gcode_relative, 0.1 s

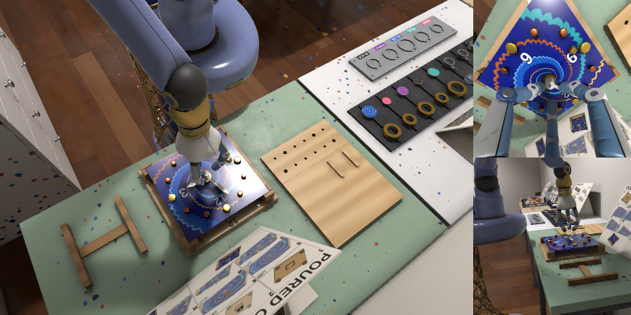R 410 -166 99, 7 1 -100, 96 26 7, 29, tips 0 -23 147, 20 12 147, -19 11 147. Base. Camera 721 -294 715, -41 29 -86, 55 83 1

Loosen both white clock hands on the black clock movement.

G4 P0
